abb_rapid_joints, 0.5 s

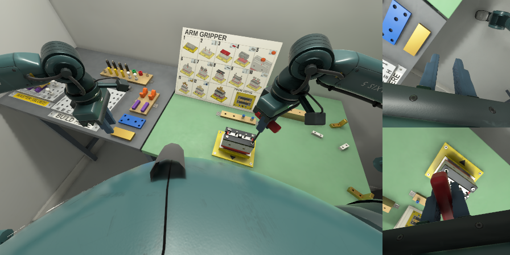R joints 65 65 -64 132 -95 99 -140, 334 -246 201, 0 -1 -100, -40 92 0, 17. L joints 91 54 -97 118 -92 85 -26, 398 211 182, 0 0 -100, -100 -1 0, 24. Torso joints 492. Base. Head -6 55. Camera 100 -7 559, 57 -6 -82, -11 -99 0
T_ROB_R: MoveAbsJ [65.3,65.2,-64.3,131.8,-95.5,99.4,-139.8], vmax, fine, tool0;
T_ROB_R: g_MoveTo 16.8;
T_ROB_L: MoveAbsJ [91.1,54.1,-96.5,117.6,-92.2,84.8,-26.1], vmax, fine, tool0;
T_ROB_L: g_MoveTo 24.1;
Set_torso [491.7];
Set_base [0.0,0.0,0.0];
Set_head [-6.2,54.9];

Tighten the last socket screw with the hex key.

T_ROB_R: MoveAbsJ [62.6,65.1,-62.2,131.6,-96.2,99.3,-72.0], vmax, fine, tool0;
T_ROB_R: g_MoveTo 0.0;
T_ROB_L: MoveAbsJ [91.0,54.0,-96.5,117.5,-92.2,84.9,-26.1], vmax, fine, tool0;
Set_base [0.1,-0.1,0.0];
Set_head [-6.2,54.8];
